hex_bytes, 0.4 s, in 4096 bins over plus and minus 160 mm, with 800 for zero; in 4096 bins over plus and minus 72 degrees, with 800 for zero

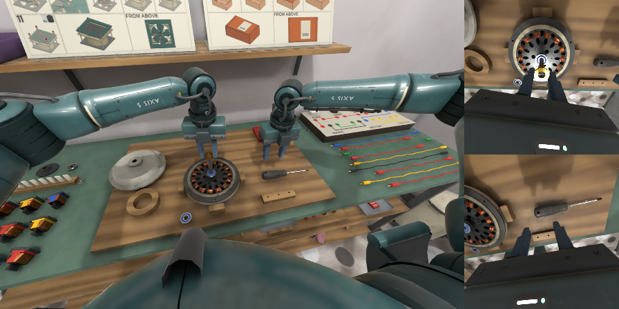R 140 371 375, 0 100 0, 98 0 22, 45. L -74 338 351, 0 100 0, 100 0 1, 28. Base. Camera 517, 0 70 71, 100 0 0

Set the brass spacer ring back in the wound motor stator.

8008057FC80080080096C8007FC84E800800800D1F800800800
